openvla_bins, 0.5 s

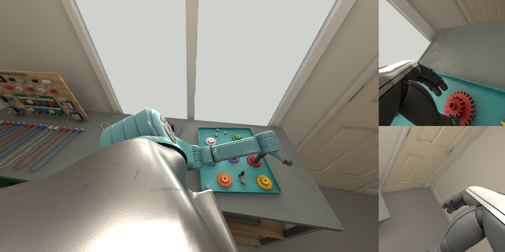R 408 95 1, 0 75 66, 95 -21 24, 96, tips 15 -12 123, 21 106 124, 4 106 125. L 333 150 623, 0 75 66, -52 56 -64, 49, tips 15 -15 124, 24 -79 125, 7 -79 125. Base. Head 71 42. Camera 577, 0 -75 -66

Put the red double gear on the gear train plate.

128 128 128 128 128 128 255 128 128 128 128 128 128 128 128 128 128 134 133 128 128 128 130 128 128 128 128 128 128 128 128 128 128 128 128 128 128
